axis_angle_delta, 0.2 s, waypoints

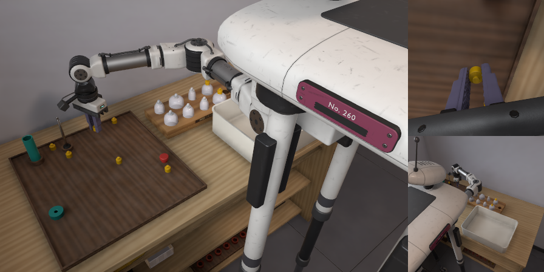R 764 284 811, 1 0 -100, 92 39 1, 17. Base. Camera -169 538 1528, 60 -47 -64, -61 -79 1

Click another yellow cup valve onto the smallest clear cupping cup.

position: -0.4 -4.5 2.8; rotation: -0.34 0.72 0.61 0.5; gripper: 0.9
base: 0.0 0.0 0.0
